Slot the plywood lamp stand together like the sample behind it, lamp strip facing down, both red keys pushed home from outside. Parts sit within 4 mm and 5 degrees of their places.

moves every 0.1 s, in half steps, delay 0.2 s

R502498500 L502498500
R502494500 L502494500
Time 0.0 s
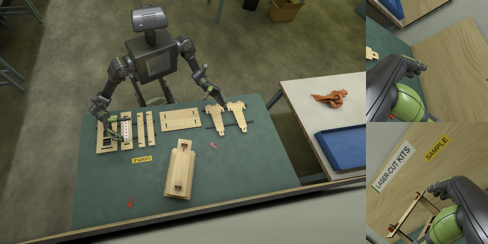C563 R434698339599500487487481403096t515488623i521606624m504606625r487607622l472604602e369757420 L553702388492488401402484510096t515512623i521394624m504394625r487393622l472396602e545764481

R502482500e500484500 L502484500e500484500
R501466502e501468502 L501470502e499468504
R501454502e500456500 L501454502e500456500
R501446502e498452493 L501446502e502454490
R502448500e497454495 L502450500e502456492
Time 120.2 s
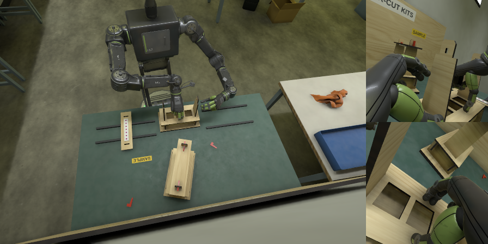C563 R503739386499600499517499401059t515509624i524583626m506584625r490540566l479539560e427670393 L540725397406533487507553585070t515495624i524411625m506411625r490460566l478460559e568725493

L505476497529492524500
L503476495529492522500
L503476495531492523500
Rt501502500 L505476497529492522500
L502476499527492522500e521478516
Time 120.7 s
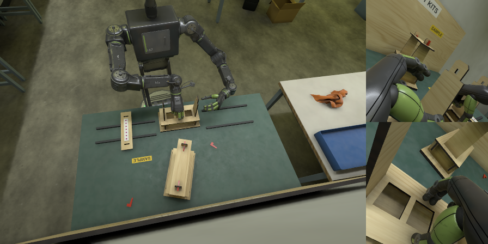C563 R503739386499600499517500401059t515510625i524583626m506584625r490540566l479539560e427670393 L542718396402514486490524597070t515495624i524411625m506411625r490460566l478460559e572722498

L497478497526492521500e519476513
L483482494521494516500
L471488493514496510500
L469492494
L474496497
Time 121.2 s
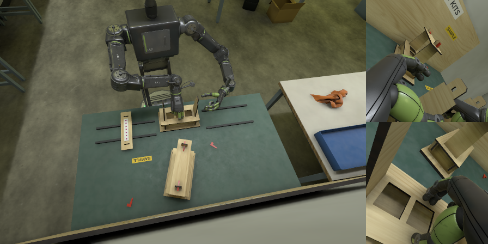C563 R503739386499600499517500401059t515510625i524583626m506584625r490540566l479539560e427670393 L540713394402502482482502598070t515495624i524411625m506411625r490460566l478460559e576717501

Rt501502500 L484498498
L494498500
hold
L498498501500500500500
hold
R495508503
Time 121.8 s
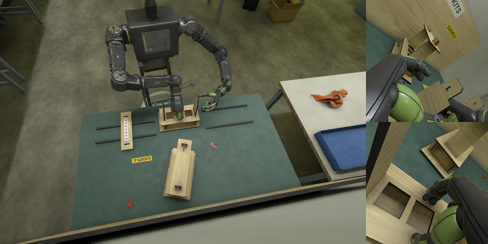C563 R503739386499600499517499401059t515510624i524583626m506584625r490540566l479539560e427670393 L536713393402501482482500598070t515495624i524411625m506411625r490460566l478460559e576717501

R495510503
R495512503t502503500
R495514503
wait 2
L492498498
Ri500499499 L482498497
L474498495500502500500
Rm501499500 L470498494502502500500t500493500i500506500m500506500
Ri500501500 L476498496502502500500t500487500i500512500m500512500
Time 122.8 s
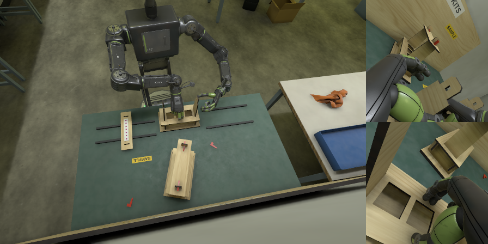C563 R503739386499600499517499401059t515510624i524583625m506584625r490540566l479539560e427670393 L535713393402501482482500598070t515495624i524411625m506411625r490460566l478460559e576718500

Ri500501501 L484498498i500511500m500512500
R497514503 Lt501490500i500504500m500504500r500500499
Lt502477496i499509499m500509498r500500497l501500498
L496498501t504462489i498517497m499517495
Lt504460487i498519496m499519494r500500497l501500497
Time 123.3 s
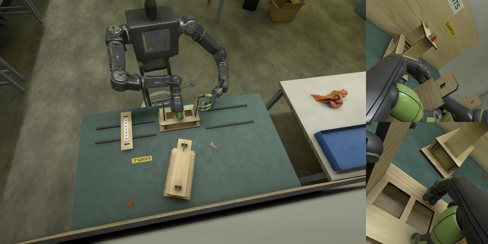C563 R503739386499600499517500401059t515510624i524583625m507583625r490540566l479539560e427670393 L530713392401501483483499599051t515486625i524421625m507420625r490460566l478460559e575718499

Rm499500501 Li498522496m499522494r500500497
Rt502504501 L496498499t503465490i499520497m500520495r500500497l500500498
L494498499t502471492i499516497m500516496r500500497l500500498
L490498499t501477495i499512498m500512497r500500497l500499498
R495516503t503504500m500501500 L488498499t501483497i499508499m499509498l500499498
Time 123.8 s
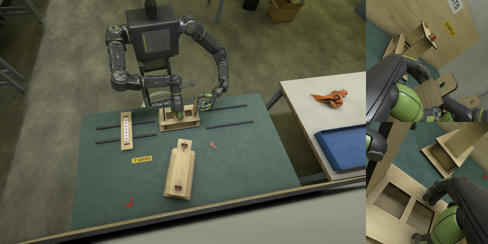C563 R504739386499600499517499401058t514510624i524584626m506583625r490540566l479539560e427670393 L530713392401501483483499599048t515484625i524422626m507420625r490460561l479460555e575718499

L488498499t500487498i500506499m499507499r500499498l500499498
Rt504504500 L488498499t500490499i500505500m500505500l500499498
L486498498t500488498m500506499r499499498l500499498
Rt505504500 Lt501482497i499508499m500509498r499499499
Rm501501500 L487498501t502474495i499512498m499513497r499498499
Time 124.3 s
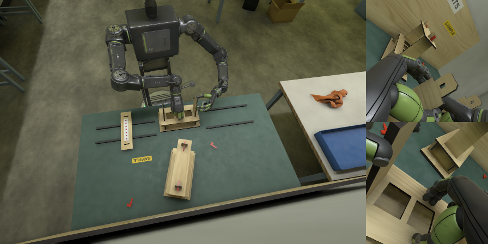C563 R503739386499600499517500401058t513510624i524584626m506583625r490540566l479539560e427670393 L529713392401501483483499599050t515485624i524421625m506420625r491459558l478459552e575719498

L487498501t502472494i499513498m499513497
Rt506504501 Lt502472494m500513497
Rt506505501m500502501
Rt507505501i501499500
Rm500501500 Lt502474495i499512498
L488498499
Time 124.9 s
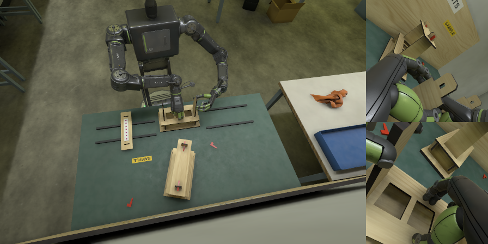C563 R503739386498600499517500401058t513510625i524583626m507583625r490540566l479539560e427670393 L528713392402501483483499598049t514485624i524422625m507421625r490457556l478458551e575719498

Lt502477496i499511499m499511498
Rt508505500i499500500 L485498500t502478496i499510499
L485498500m500510498
Rt509505500 L485500500t502479496
hold
Rt506503500 L487498501t502478496
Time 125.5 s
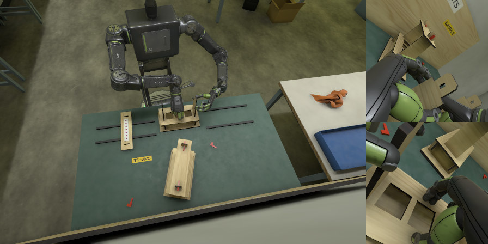C563 R503739386498600499517500401057t515511624i523583625m507584625r490540566l479539560e427670393 L528713392402501483483499598049t514485624i524422625m506421625r490457556l478458551e575719498

Lt502477496m499511498
Ri501501500 Lt502476496
Rt502501501
Rt501500501m499500501
Rt500499501 L490498499
Rt499499500m500499500 L492498500
Rt499498500 L494498500
R493514504t499498500 L498498501t501482497i499508499m500509498
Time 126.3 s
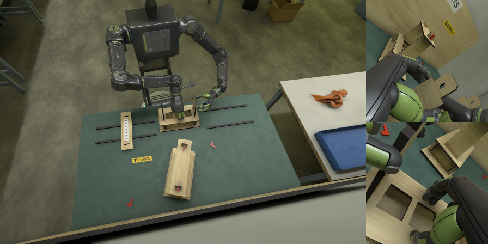C563 R504739386499600499517499401056t518513624i524584625m506584625r490540566l479539560e427670393 L527713392401501483483499599049t514485624i524422625m506421625r490457556l478458551e575719498

R495508505t498498500 L500498502t500494500i500503500m500503500
R495498505t497497500 L500498502t500501500i500499500m500499500
R495478505t496497500 L501498502t500503500i500497500m500497500
R497454503500498500500t496497500e497472497 L501498502t500504500i500495500m500495500
R496436501500496498500t499500500e488460497 L507498504500498500500t500511500i500489500m500489500r500501502l501502502
R490424498501492496500t500494500i500506500m500506500e474456495 L515498506t501509500i500491500m500492500r500502506l501502505e507494504
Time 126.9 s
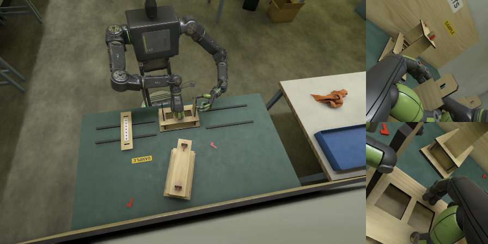C563 R503737386498600499517500401058t516510624i524584625m506583625r490540566l479539560e427670393 L528713391401501483483499599053t514488624i524420626m506419625r490457556l478458551e575719498

R482416491501484494500t500488500i500513500m500513500e454456494 L529496507r500501504l500501504
R473412491504476493500e435460496 L539498508t501501500l500501502
R469400486505470489500t500493500e418456499 L543494509r500500502l500500502
R462404486507466487500e410468504 L539502510
R463396484507466487500e411470508 L531496508r500500502
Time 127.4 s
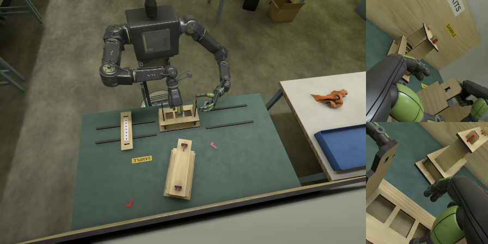C563 R501717384502600501528500404080t515500625i524595626m506594625r490540566l479539560e417658392 L534712393402501482482499598073t515497624i524410626m506410625r490459561l478460555e576717500

R463398484507466487500e420476513 L519498505r500500502l501500502
R463400482507464487500e426480516 Lr500500502
R461404482505464487500 Lr500500502
R456420485505466489500 L498498501l500500501
R452444486504466491500 Lr500501501
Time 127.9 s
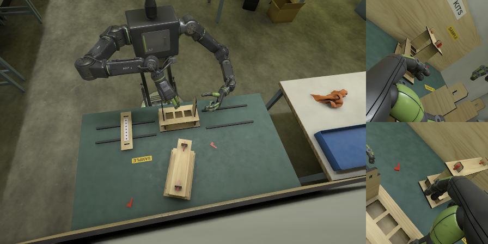C563 R492690380512599510557501418084t515497625i524596625m506596625r490540566l479539560e394650394 L542713394402501482482499598072t515497624i524410626m506410625r490459564l479461558e577716501

R443484487501466496500
R435522489496468499500 Lr500501501
R426552491494468500500
R421568492493468502500
R421574494493470504500
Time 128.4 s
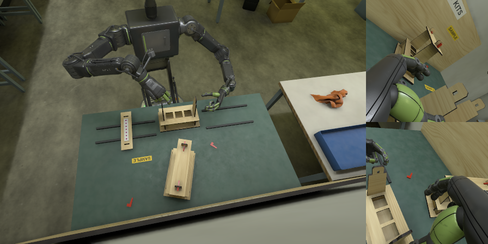C563 R477682376514598516581497441084t515497625i524596625m506596625r490540566l479539560e375658399 L542713394402501482482499598072t515497624i524410626m506410625r490460566l478461559e577716501

R421574494493470504500
R421574492493470504500
R421574492493470504500e454528534
R421574492493470504500
R423574493493470504500
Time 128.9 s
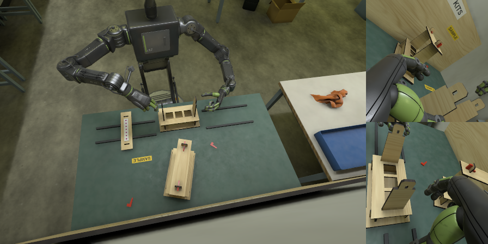C563 R455702373507599512594497466084t515497625i524596625m506596625r490540566l479539560e360669408 L542713394402501482482499598072t515497624i524410626m506410625r490460566l478461559e577716501

R423574495493468504500
R421574494493468502500
R423574493491470502500
R423574493491470504500
R429574494493472504500
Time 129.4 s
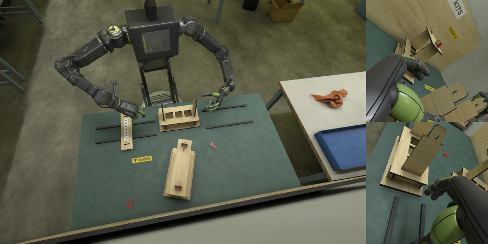C563 R436721371502600508600498491084t515497625i524596625m506596625r490540566l479539560e353674415 L541713394402501482482499598072t515497624i524410626m506410625r490460566l478461559e577716501

R437574496493474502500
R453566498495480503500
R468556498497488503500e502510500
R486540498498494501500e505506495
R496524501
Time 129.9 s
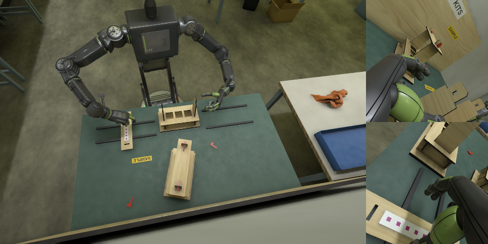C563 R418742369499600502599501516084t515497625i524596625m506596625r490540566l479539560e350680419 L541713394402501482482499598072t515497624i524410626m506410625r490460566l478461559e577716501

R501512502
R501502502
hold
hold
hold
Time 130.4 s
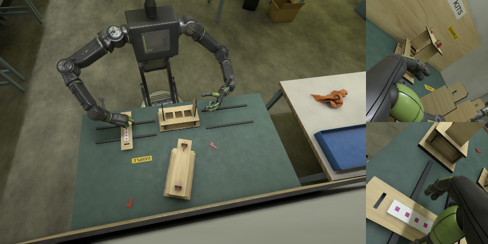C563 R417748369498600501599501517084t515497625i524596625m506596625r490540566l479539560e351681419 L541713394402501482482499598072t515497624i524410626m506410625r490460566l478461559e577716501

hold
R501496502 L501500502
hold
R501498502 L501498502
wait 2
R500504502t500501500i500499500
R498510501
R495518503499500498500
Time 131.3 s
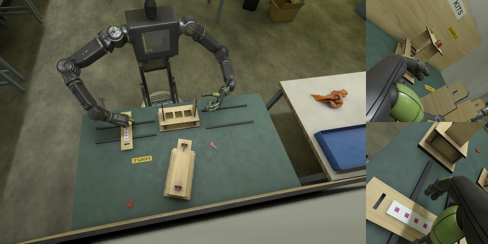C563 R417747369498600501599502517084t515497625i524596625m506596625r490540566l479539560e351681419 L542713394402501482482499598072t515497624i524410626m506410625r490460566l478461559e577716501

R495524503
R493528502497498497500
R495526503t500505500i500494500m500494500
R500520502t500501500i500499500m500499500
R502512500t500507501i499497501m500496500r500500499l500500499
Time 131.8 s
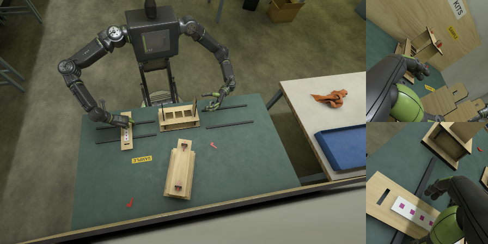C563 R416753369500600500598500518083t515498625i524595625m506596625r490540566l479539560e351683419 L542713394402501482482499598072t515497624i524410626m506410625r490460566l478461559e577716501

Rt500504500i499495500m500495500r500501500l500501500
Rt500503500i499497500m500495500r500500501l500501500
R500508502t500501499m500495500r500500501l500500501
Rt500502500i500496500m500496500l500499500
Rt500503500i500495500
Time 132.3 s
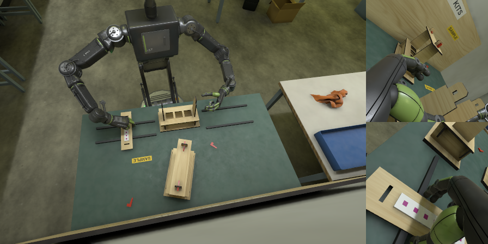C563 R416755369501600499598499518070t515505625i524591626m506589625r490540566l479540560e351684419 L542713394402501482482499598072t515497624i524410626m506410625r490460566l478461559e577716501

Rt500499500m500501500
Rt500505500i499498500m500498499r500500499
Rt500512500i499495500m500494499r500500497l501501498
Rt501518499i499491500m500491499l501500497
Rm500490499r500500497l501500497
Rt500511500i499493501m500492500l500500499
R493504502t500503500i500498500m500497500r500500501l500500501
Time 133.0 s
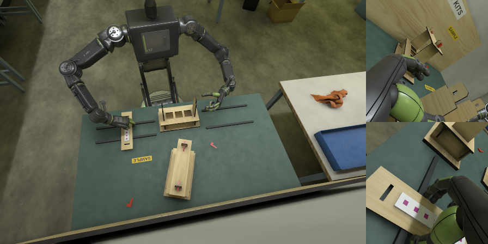C563 R417756369502600499598498518065t516508625i524589625m506588625r490540564l479539557e352684419 L542713394402501482482499598072t515497624i524410626m506410625r490460566l478461559e577716501

R493502502t500498500i500502500m500501500
R493500502t500496500i500504500m500503500
R495498503t500495500i500505500m500504500
R500496502500502502500
R502496500
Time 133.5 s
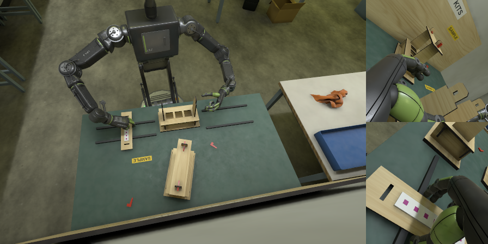C563 R416755369501600499598499518071t516505625i524592625m506590625r490540564l479539558e351684419 L542713394402501482482499598072t515497624i524410626m506410625r490460566l478461559e577716501

R503498497500502500500m500501500l500500501
R503500497500502500500t499499500i500499500m500501500r500500501
R503502497t499499500l500500501
R502504499t500504500i499493500m500495500r500500501l500500501
Rt500504500
